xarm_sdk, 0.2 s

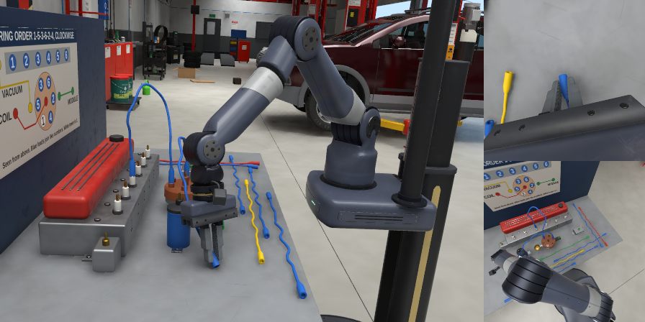R 448 380 846, -13 18 -98, 82 57 -1, 14. Base. Camera 456 1227 1293, -6 -96 -27, -100 5 6
arm.set_servo_cartesian([448.5, 380.4, 846.4, -179.6, -12.8, 124.8])
arm.set_gripper_position(106)
base.move(0.0, 0.0, 0.0)

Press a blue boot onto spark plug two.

arm.set_servo_cartesian([448.4, 380.5, 848.4, -179.7, -12.7, 124.8])
arm.set_gripper_position(1)
base.move(0.1, 0.0, 0.0)
